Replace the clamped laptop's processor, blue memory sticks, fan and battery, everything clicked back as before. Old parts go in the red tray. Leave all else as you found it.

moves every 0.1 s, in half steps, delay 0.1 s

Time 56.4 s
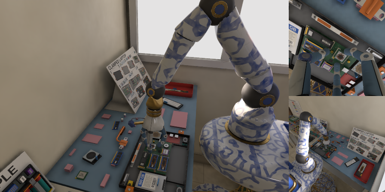C529 R508637391496599487526514596044t500470647i526515647m474515647e549504392

R500502500
hold
R500500500
Rt500503500i497499500m502498500
Rt500505500i496498500m504497500
Rt500505500i495497500
Rt500505500i496497500m505498500
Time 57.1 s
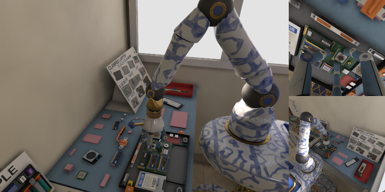C529 R507638391496599487526514596037t500474647i523513647m477513647e549505392

Rt500505500i495497500m505498500
Rt500505500i495497500m505498500
Rt500505500i494497500m505497500
Rt500505500i493497499m506497499
Rt500505500i493496499m507497499
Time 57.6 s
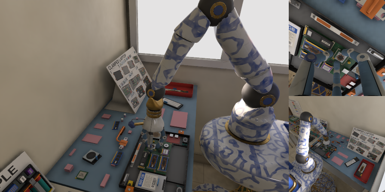C529 R507637392496599487526514596028t500481647i521511648m479511648e549504392

Rt500501500i494498499m503499499
Rt500503498i492496496m507497497
Rt500507497i488494494m512494495
Rt500508496i486493493m514493494
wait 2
R499500498
R499496498
R500492500
R500490500
hold
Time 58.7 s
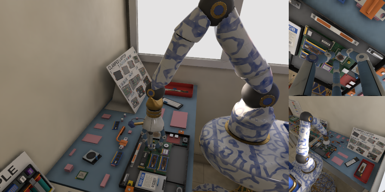C529 R507637392496599487526514596021t500488644i519508647m480509647e550504392

hold
hold
hold
hold
hold
hold
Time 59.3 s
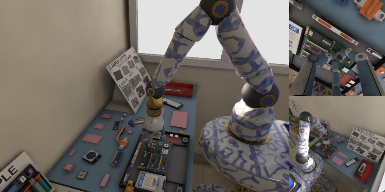C529 R507636391496599487526514596018t500489643i519506647m480507647e550504392

R502490499i488498495m512498494
R502482499t500499501m512498495
R500484500i488499496
hold
Ri488498496
